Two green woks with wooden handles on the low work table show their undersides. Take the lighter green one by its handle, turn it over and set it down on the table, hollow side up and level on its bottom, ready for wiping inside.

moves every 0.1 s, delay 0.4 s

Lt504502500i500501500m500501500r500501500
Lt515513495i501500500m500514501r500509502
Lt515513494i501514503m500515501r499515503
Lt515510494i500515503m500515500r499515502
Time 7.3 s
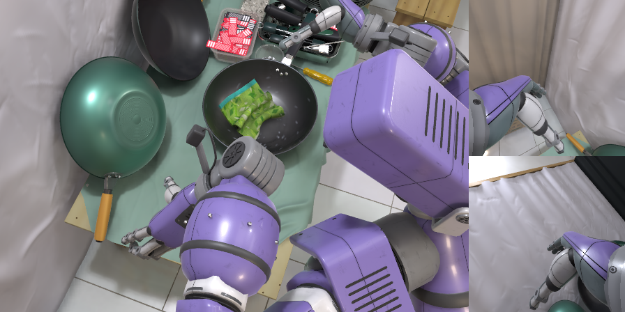C564 R520647389401512488485467593096t515488623i521606624m504606625r487607622e614706400 L466683315449577540551489585096t515512623i521394624m504394625r487393622e492640246

Lt513504496i500515503m500514499r500515501
Li500512501m500513499r501515500
Lt508500499i500509500m500511500r501512499
Lt507500499m500509500r500508499
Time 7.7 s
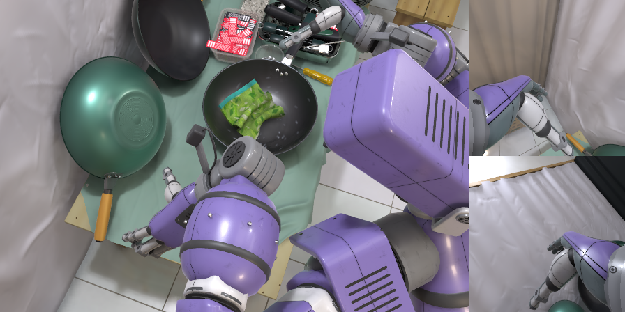C564 R520647389401512488485467593096t515488623i521606624m504606625r487607622e614706400 L466683315449577540551489585096t529524618i522403626m504407626r487405624e492640246

L500500500t508500498i499505499m500506500r500505498
R500500500 Li499505499r500504498
Lt503502498i500505499
Li500505499
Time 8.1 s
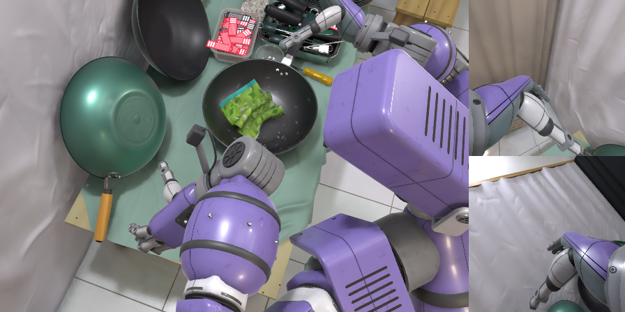C564 R520647389401512488485467593096t515488623i521606624m504606625r487607622e614706400 L466683315449577540551489585087t543524616i522419628m504424626r488423623e492640246

Li500504499
hold
R500503500e487515494 L500503500
R499510501e468539483 L500510501e496512501
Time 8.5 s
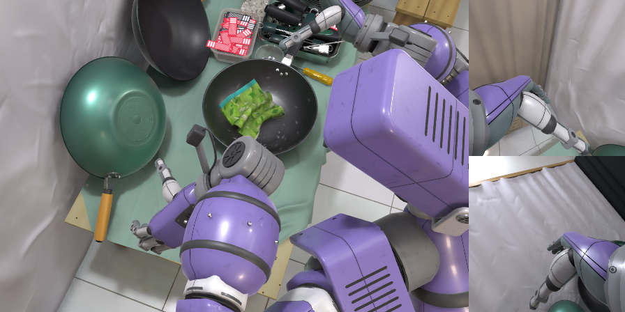C564 R520647389401512488485467593096t515488623i521606624m504606625r487607622e614706400 L466683315449577540551489585085t549525614i521424627m504427625r488427622e492640246

R499518501e457553475 L499518501e492522502
R499522501e457554470 L498520502e490526503
R500522499e461547468 L498518502e493522503
R500519498e466538468 L499512502e498515502
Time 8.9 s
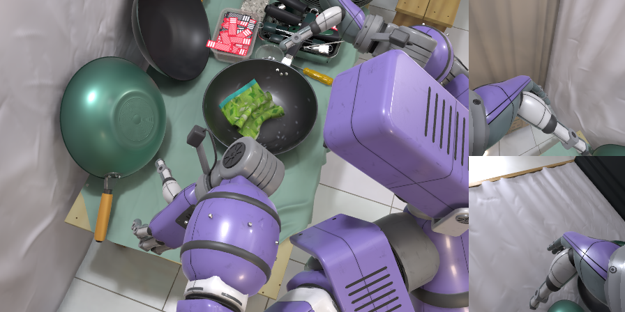C564 R520648389401512488485467593096t515488623i521606624m504606625r487607622e612708399 L466684315449577540551489585083t549525614i521427626m504427625r488427621e492641246

R501513499e469528469 L500507501e500510501
R500506500e478515477
Re490505489
R500501500
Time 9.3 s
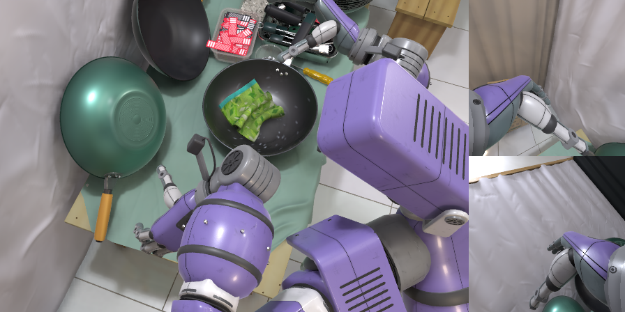C564 R520657389402512488484467593096t515488623i521606624m504606625r487607622e596729388 L465692316449577540551489585083t549525614i521427626m504427625r488427621e489650247

L500500500
hold
hold
L500502502501499498500
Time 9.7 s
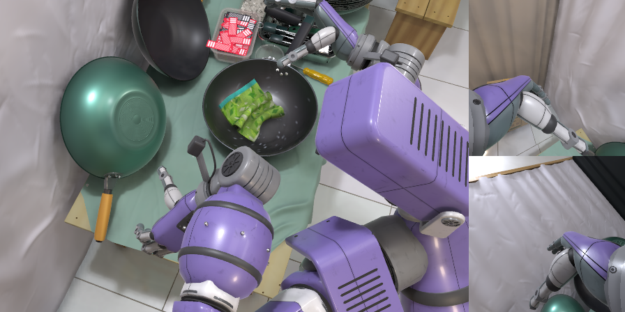C564 R520660389401512488485467593096t515488623i521606624m504606625r487607622e586737378 L465693316449577540551489585083t549525614i521427626m504427625r488427621e489653247

L501506505504498496500
L502510509507497494500e496502504
L503514513510495492500e496500505
L504516516512493489500e494501507
L506520519514490485500e491503509
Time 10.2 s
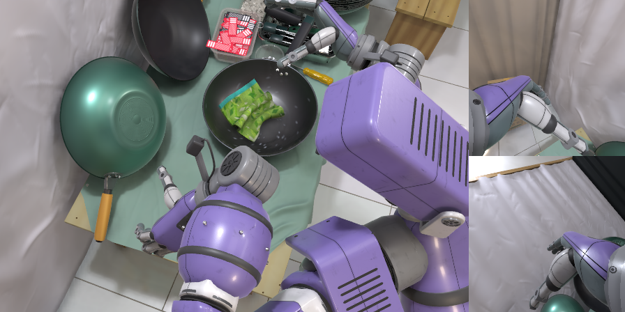C564 R520660389401512488485467593096t515488623i521606624m504606625r487607622e587737378 L465693316450577540550488586083t549525614i521427626m504427625r488427621e489653247

L508523521516487483500e490504510
L511525524518483480500e489505511
L513526526519479477500e488507511
L515527528520474474500e487510512
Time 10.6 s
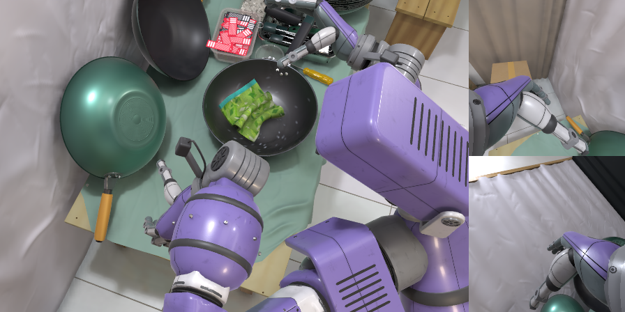C564 R520660389401512488485467593096t515488623i521606624m504606625r487607622e586737378 L467699322457577548540468586083t549525614i521427626m504427625r488427621e487653250

L517528530519469471500e485513513
L519527531518463468500e485515513
L519524532515458465500e486515513
L517522535513453461500e485519513
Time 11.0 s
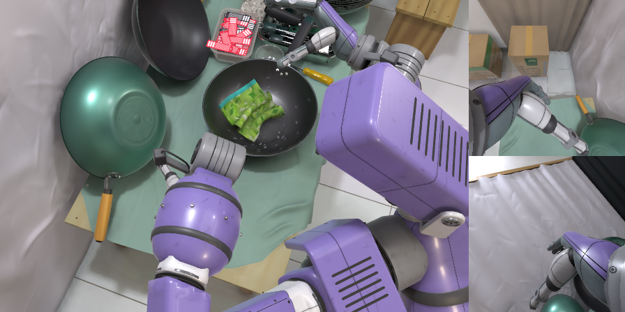C564 R520660389401512488485467593096t515488623i521606624m504606625r487607622e586737378 L473711335466574558495437577083t549525614i521427626m504427625r488427621e481656256

L514521538510448457500e485521512
L509519542508443452500e485525511
L498518547507439448500e485531508
L480519548508440449500e486536505
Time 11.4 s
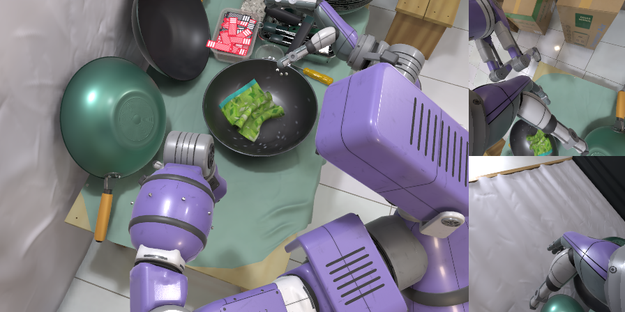C564 R520660389401512488485467593096t515488623i521606624m504606625r487607622e586737378 L481722348469578555426444538083t549525614i521427626m504427625r488427621e475662262

L459524544510440452500e489538500
L439532532510441459500e492540497
L425541517509441466500e495540494
L420543505508441470500e498542489
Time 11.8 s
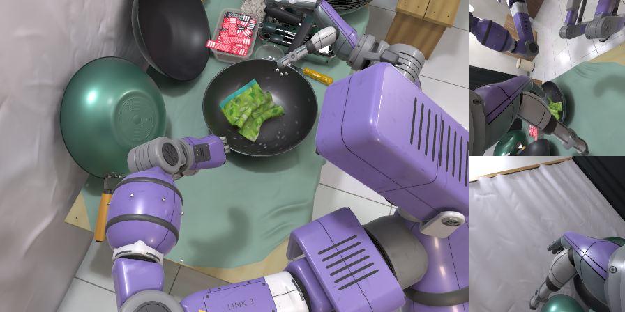C564 R520660389401512488485467593096t515488623i521606624m504606625r487607622e587737378 L481730366488589544410509458083t549525614i521427626m504427625r488427621e469673267

L429532498509446474500e501542488
L447512499512454477500e504543487
L468492505513464479500e506544490
L483481509513471479500e507542493
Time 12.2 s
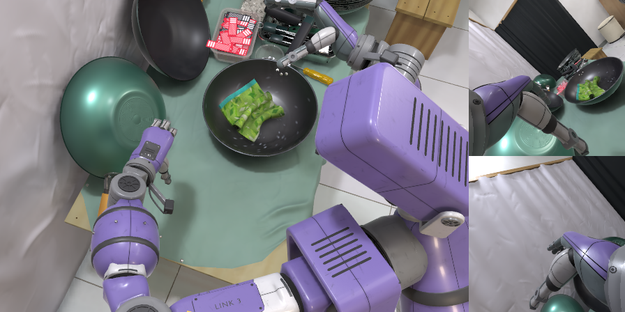C564 R520660389401512488485467593096t515488623i521606624m504606625r487607622e586737378 L453745375497587549487548413083t549525614i521427626m504427625r488427621e466689265

L489482506510476478500e508540496
L487491497504478478500e508534498
L482504486497479477500e507528500
L479516477491481478500e505519501
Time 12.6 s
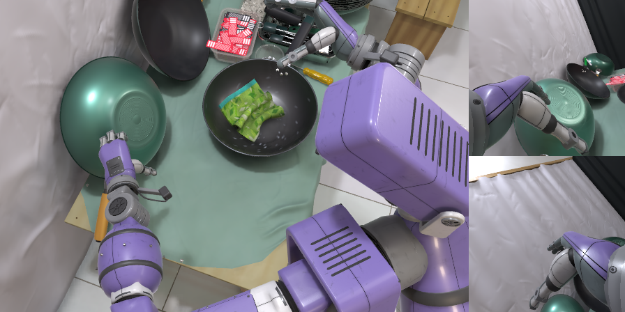C564 R520660389401512488485467593096t515488623i521606624m504606625r487607622e586737378 L437746376495580559545555430083t549525614i521427626m504427625r488427621e468701261

L479522470487483480500e504513500
L483523467486485482500e502506500
L489522467487488483500e502503498
L493520469488490483500e502503498
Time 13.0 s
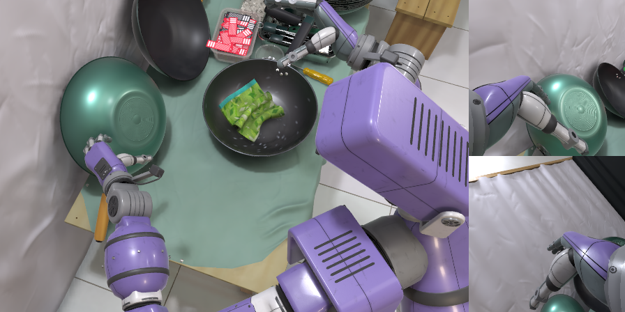C564 R520660389401512488485467593096t515488623i521606624m504606625r487607622e586737378 L431745373502580560580535451083t549525614i521427626m504427625r488427621e471715260

L497516473489492485500e501500498
L501512477491494487500e500499499
L503509481493496489500e500499499
L503507486494497491500e500500500
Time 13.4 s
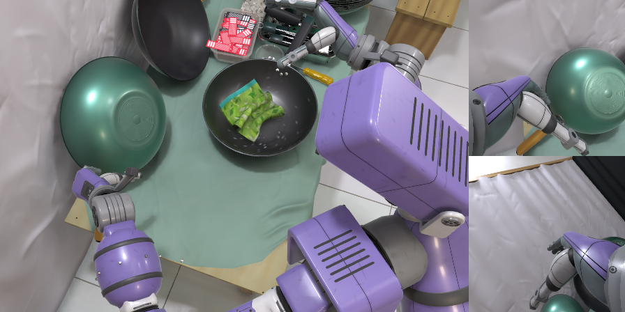C564 R520660389401512488485467593096t515488623i521606624m504606625r487607622e587737378 L425756358516588544594499467083t549525614i521427626m504427625r488427621e472719260

L502505490496498493500e500501501
L502503494498499496500
hold
hold
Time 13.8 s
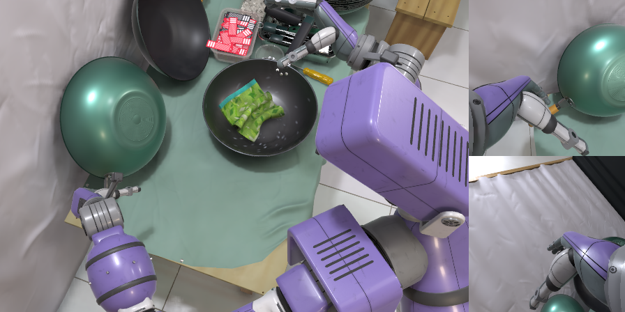C564 R520660389401512488485467593096t515488623i521606624m504606625r487607622e586737378 L426760349528589536595480474083t549525614i521427626m504427625r488427621e473719259

hold
L493504503
L485509506
L476515509
L470520512
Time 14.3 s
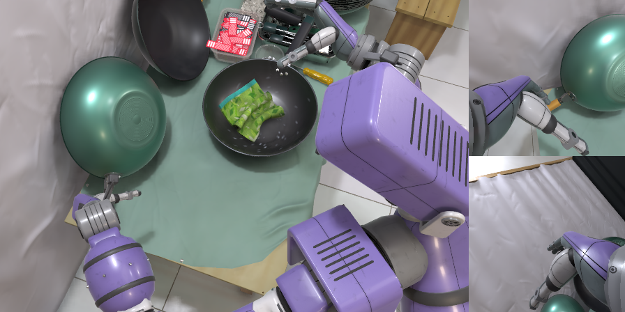C564 R520660389401512488485467593096t515488623i521606624m504606625r487607622e587737378 L427761348531588535594476476083t549525614i521427626m504427625r488427621e473720259

L470525514499500499500
L475528515499501498500
L485529515499502495500
L494531514499503492500
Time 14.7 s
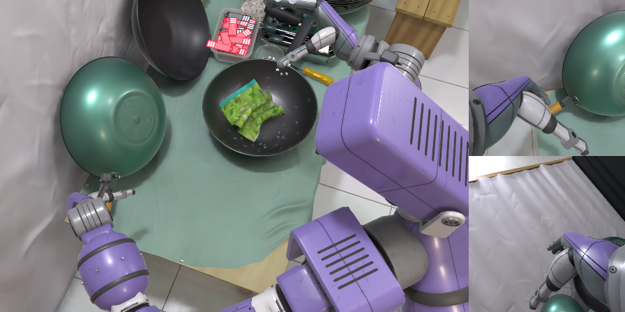C564 R520660389401512488485467593096t515488623i521606624m504606625r487607622e587737378 L421764350532588535594476476083t549525614i521427626m504427625r488427621e471719263

L503528512498504491500
L509525510498504492500
L513522509499503493500
L516521507499503493500
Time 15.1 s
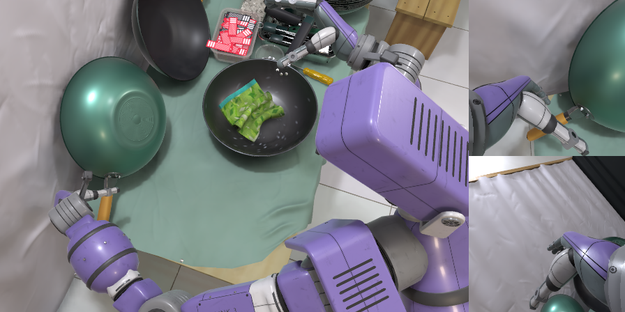C564 R520660389401512488485467593096t515488623i521606624m504606625r487607622e586737378 L411775356537587533592471474083t549525614i521427626m504427625r488427621e470726280

L518517505499504492500
L520513504499504490500
L519508502498504490500
L515504500498504490500
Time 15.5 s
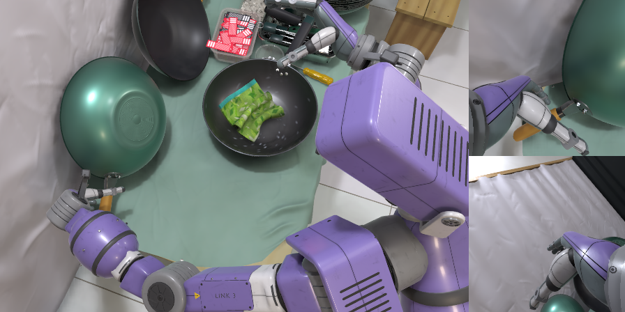C564 R520660389401512488485467593096t515488623i521606624m504606625r487607622e587737378 L415786360549582529586459470083t549525614i521427626m504427625r488427621e471730292

L511501500499504493500
L507501499499503495500
hold
L501500500500500499500
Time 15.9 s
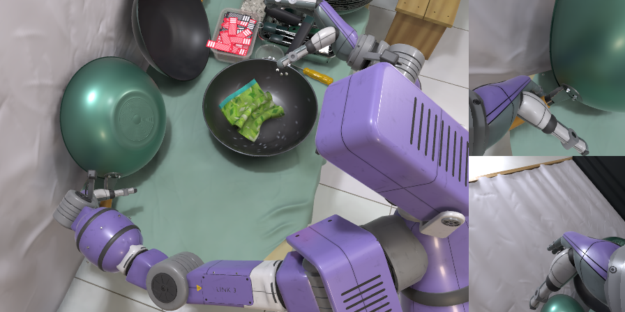C564 R520660389401512488485467593096t515488623i521606624m504606625r487607622e587737378 L423791361561575524578448466083t549525614i521427626m504427625r488427621e472731297

hold
hold
Li500507500m500507500r500507500
Li501509500m500510499r499511499
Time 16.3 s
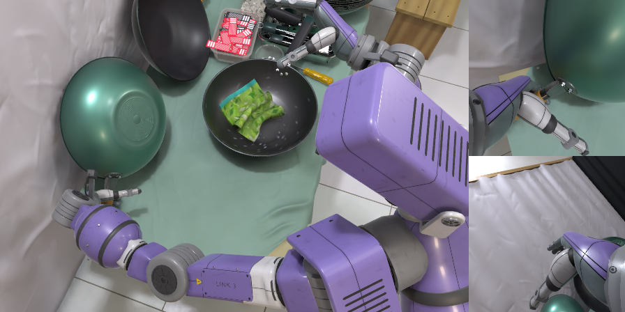C564 R520660389401512488485467593096t515488623i521606624m504606625r487607622e587737378 L427791361568571521572441464083t549525614i521427626m504427625r488427621e472730300

Li501514497m500513495r500514496
Li501514496m501513494r500513495
Li500514495m501513493r501513494
Li499513494m501512493r502512494
Li499513494m500511492r502511493
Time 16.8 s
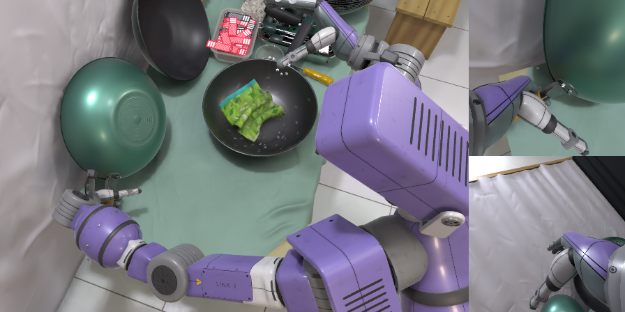C564 R520660389401512488485467593096t515488623i521606624m504606625r487607622e587737378 L427791361568570521572441464078t549525614i521432626m504433625r487433621e472730300

Li498512493m500511492r502511492
Li498512492m500510491r501510492
Li498509493m500509490r501510491
Lm500509490r501508492
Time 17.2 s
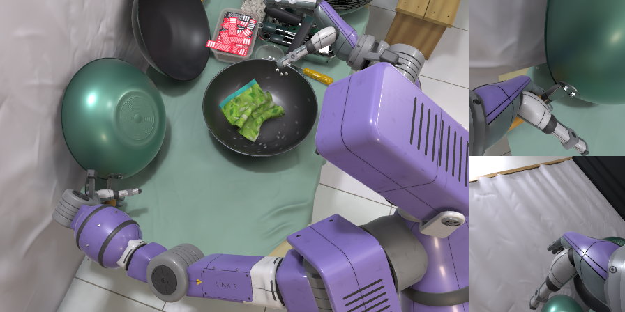C564 R520660389401512488485467593096t515488623i521606624m504606625r487607622e587737378 L427791361568570521572441464061t549525614i522450620m505450617r488450614e472730300

Li499505496m500508490r501506494
Lm501507489
Lt500495503i500502496m501500496r500502496
Lt499484507i501498500m500496503r500500496
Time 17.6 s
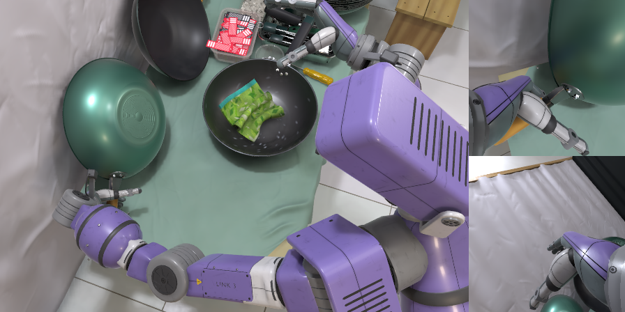C564 R520660389401512488485467593096t515488623i521606624m504606625r487607622e587737378 L427792361568570521572441464047t549526613i520464611m505463605r490462605e473730300

Lt498480507i501496502m500494506r501506490
Lt496470507m500499496r500499497
Lt495469506i500500497m500506489r500498501
Lt496468503i499503495m500506489
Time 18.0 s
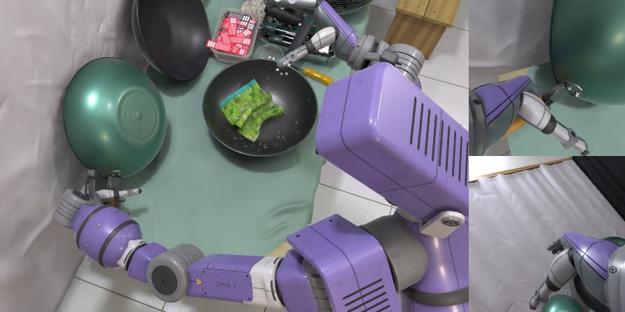C564 R520660389401512488485467593096t515488623i521606624m504606625r487607622e587737378 L427792361568570521572441464040t549524614i519468607m506470594r491468599e472730300

Lt497465497i499504494m500503493
Lt498464492i499504494m500499496r500505492
Lt497465488i500502495m500502492r501506490
Lt496468483i500501496m499504490r501506490
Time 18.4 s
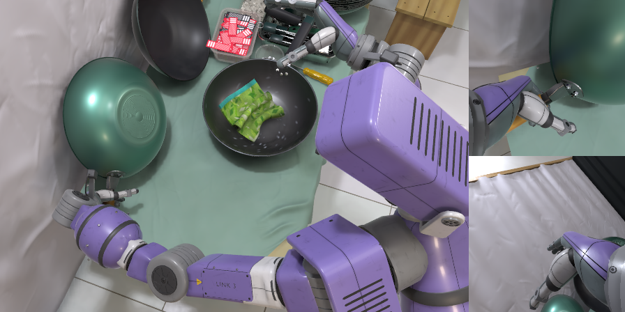C564 R520660389401512488485467593096t515488623i521606624m504606625r487607622e587737378 L427791361568570521572441464011t545493624i520465608m506468592r491468595e472730300

Lt495471479i500501495m499503489r501505490
Lt495473477i500503494m499503489r500504490
Lt495476475m500501492r500504490
Lt495478474i499503496m501498496r500503490
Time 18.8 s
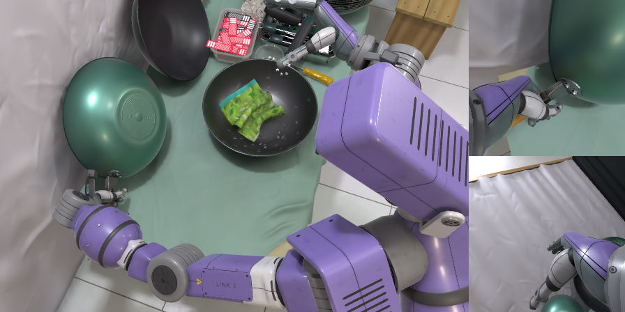C564 R520660389401512488485467593096t515488623i521606624m504606625r487607622e587737378 L427792361568570521572441464000t541450618i519469600m506470586r491471590e472730300

L499497499t495479473r500503490
L499495499500499500500r500502490
L499491499501499500500
L500487499502499499500t498486483r500497498
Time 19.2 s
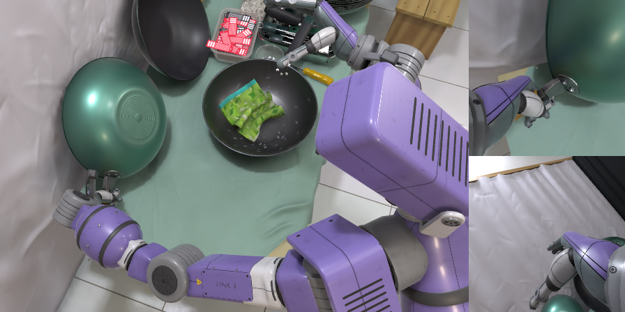C564 R520660389401512488485467593096t515488623i521606624m504606625r487607622e587737378 L427792361568571521572442463000t538431603i520468598m505473573r491474579e473731300

L501482498503499499500t499487483r501496500
L502479498503499500500r501496501
L503474497504499500500t498490486
L505470496506500499500
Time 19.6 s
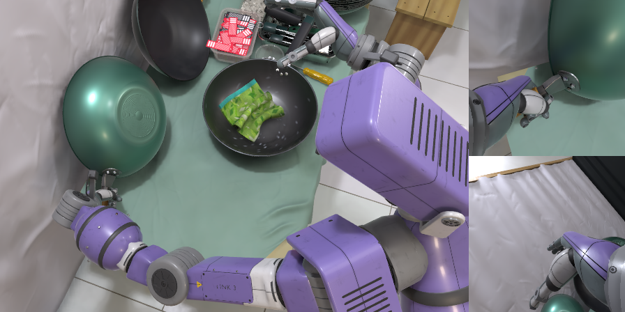C564 R520660389401512488485467593096t515488623i521606624m504606625r487607622e587737378 L427790361568570521572442461000t536424594i519468597m506471572r491475571e472731298

L507468494507501499500r500499500
L509467493507500499500
L509466492507500499500
L510465491507500499500t498491488
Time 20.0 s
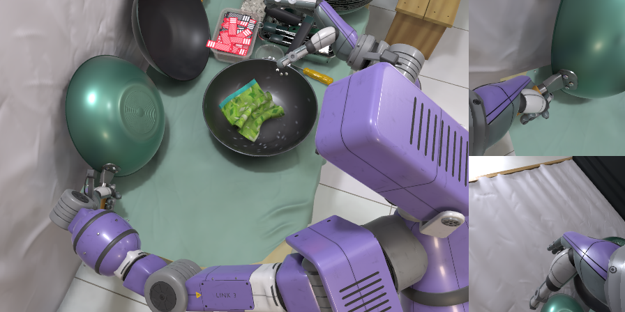C564 R520660389401512488485467593096t515488623i521606624m504606625r487607622e587737378 L429781360568569524572445458000t538421590i519468596m506471572r492471571e472731289

L511466491507501499500
L513467491507501499500
L512468492508501499500i499504496e502491475
L511469492509501500500
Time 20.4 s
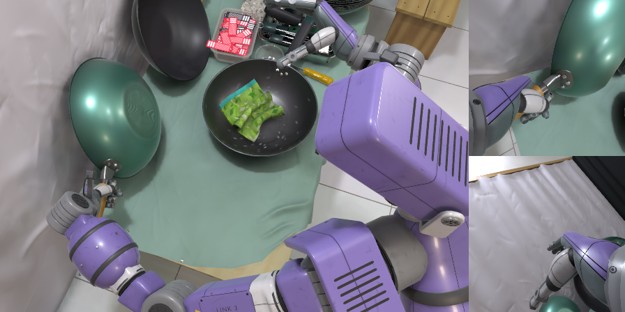C564 R520660389401512488485467593096t515488623i521606624m504606625r487607622e587737378 L433770357569568527571447453000t538420589i519468597m506471572r492470571e471729281

L510473492508502500500
L509477493507501499500
L506484496506501499500
L503489498
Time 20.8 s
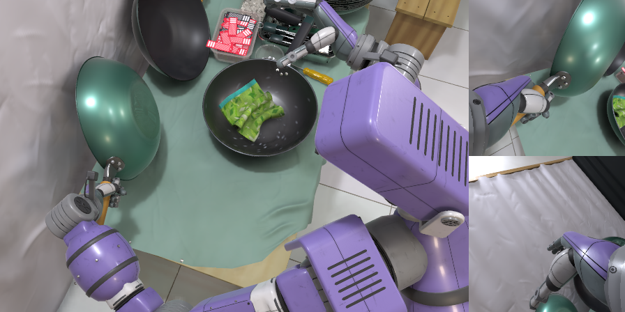C564 R520660389401512488485467593096t515488623i521606624m504606625r487607622e587737378 L438758353569566529570448451000t539421590i519467597m506471572r492470571e471725271

L501494499
L500497500505500500500
hold
L499497501506500500500
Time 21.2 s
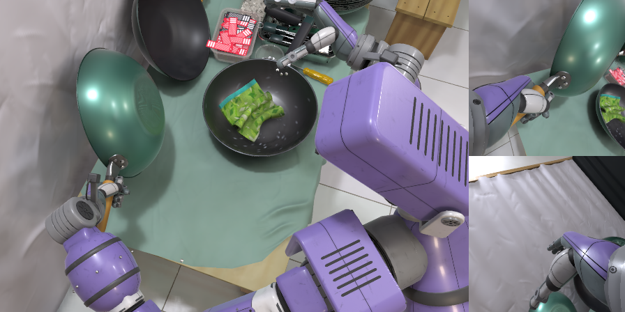C564 R520660389401512488485467593096t515488623i521606624m504606625r487607622e587737378 L442749350570565530569450448000t539421590i519467597m506471572r492470571e471722265

L499497501507500500500
L500498501507500500500
hold
hold
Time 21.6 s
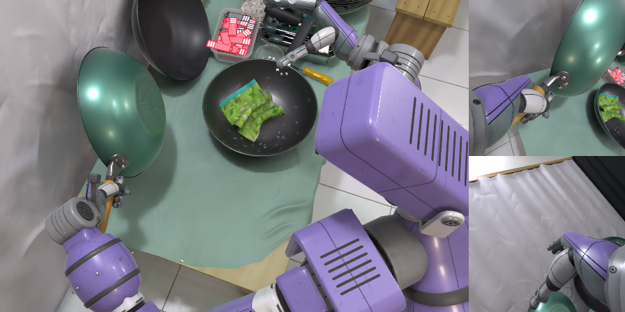C564 R520660389401512488485467593096t515488623i521606624m504606625r487607622e587737378 L442748350570565530569450447000t539421590i519467597m506471572r492470571e472722265

L499497500506500500500
hold
L499498499506500501500
L499499497505501504500
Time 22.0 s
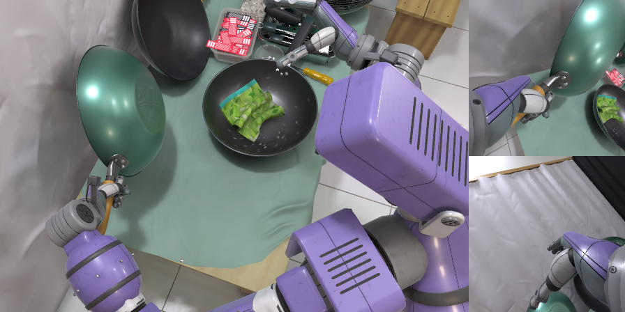C564 R520660389401512488485467593096t515488623i521606624m504606625r487607622e587737378 L442748350570564532569452446000t539421590i519467597m506471572r492470571e472723264

L497498494505502507500
L495499490506502511500
L493501487506502515500
L492502484506502518500
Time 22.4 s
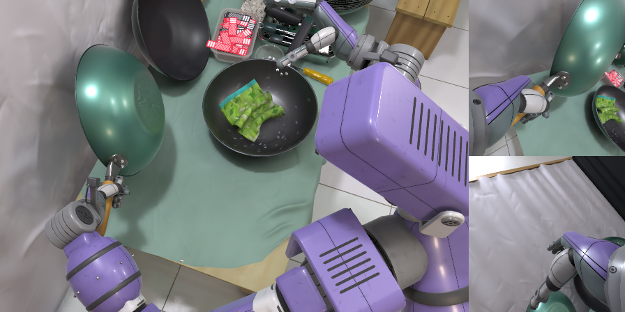C564 R520660389401512488485467593096t515488623i521606624m504606625r487607622e587737378 L442748350570564533569453446000t539421590i519467597m506471572r492470571e472724264

L491503483507502518500
L490504484507502518500
L490506485507502518500
L491508485507502518500
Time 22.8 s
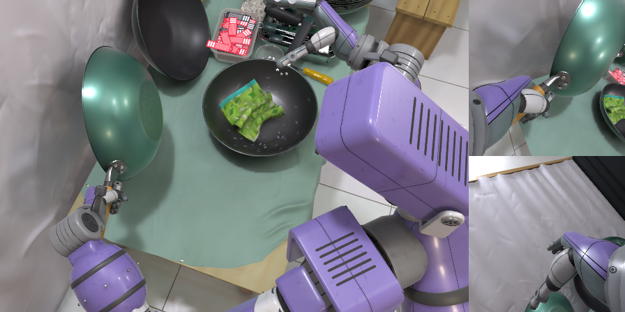C564 R520660389401512488485467593096t515488623i521606624m504606625r487607622e587737378 L439750345558575532575467443000t539422590i519467597m506471572r492470571e476727258

L490510485507502517500
L490511486507502518500
L490513487507502518500
L491515487507502518500
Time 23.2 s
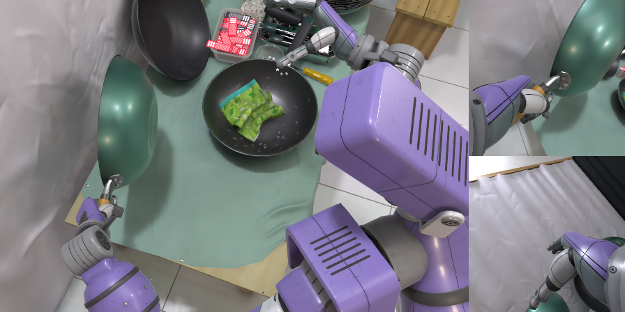C564 R520660389401512488485467593096t515488623i521606624m504606625r487607622e587737378 L434753338537587534579491439000t539422590i519467597m506471572r492470571e484734253

L491516488507502517500
L491517489507501517500
L490515490508501517500
L491514490508502517500t498489486
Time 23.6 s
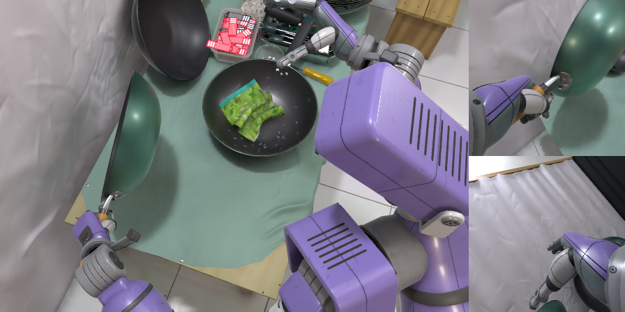C564 R520660389401512488485467593096t515488623i521606624m504606625r487607622e587737378 L430759333516592536577511437000t538422591i519467597m506471572r492470571e490740250

L492514491508502517500
L492513493508501516500t499489486e515509498
L492512494508501515500e512507499
L494508495507501512500t499488486e509507502
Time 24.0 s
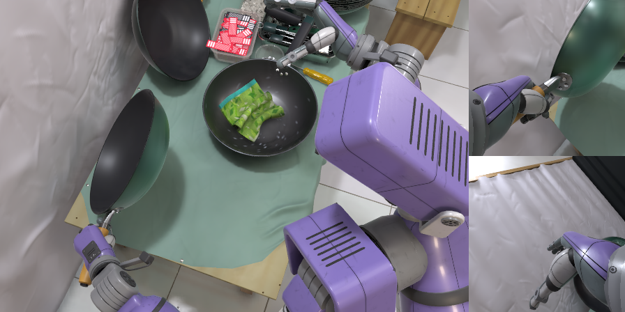C564 R520660389401512488485467593096t515488623i521606624m504606625r487607622e587737378 L424766329493591540569534436000t538423591i519468597m506471572r492470571e500747248

L496505497507500509500e508508505
L498502499506500505500e505507505
L499500500505500502500e504506505
Le501503503
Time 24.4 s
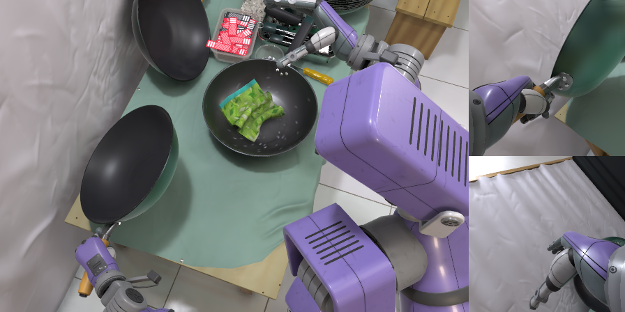C564 R520660389401512488485467593096t515488623i521606624m504606625r487607622e586737378 L419773325469584546554555436000t539423591i519468596m506471572r492470571e508752247

L501497501505500497500e500502503
Lt498488486e500502503
L501497500e501502502
L501497500504500497500e500502502
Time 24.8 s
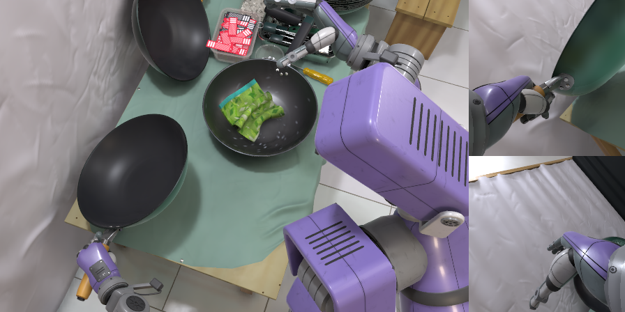C564 R520660389401512488485467593096t515488623i521606624m504606625r487607622e586737378 L418775325461579547548561437000t540423591i519469595m506471572r492470571e509753247

Lt499488486e500502502
L501497500504500497500t499488485e501502502
hold
L501499500
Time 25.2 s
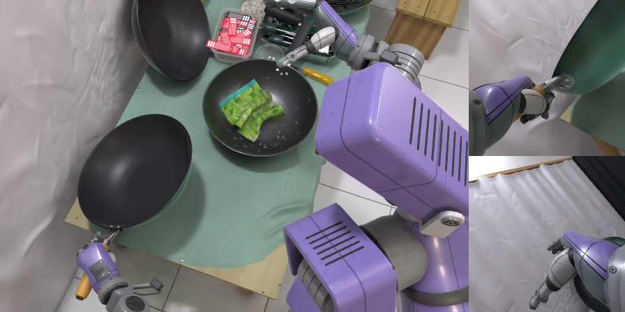C564 R520660389401512488485467593096t515488623i521606624m504606625r487607622e586737378 L418775325462579548548561437000t540423590i519469595m506471572r492470571e509753248

L502502500504500496500
L502505500
L502508500505500496500
L502511500
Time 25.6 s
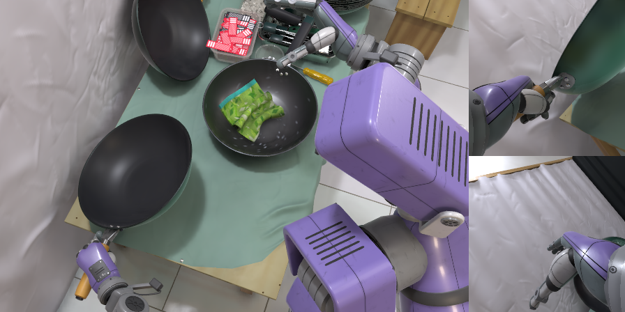C564 R520660389401512488485467593096t515488623i521606624m504606625r487607622e586737378 L418775325463580548549561437000t542423590i519470595m506471572r492470571e509753248

L502512500
L502512500
L503512500503500498500
L503511499503500501500
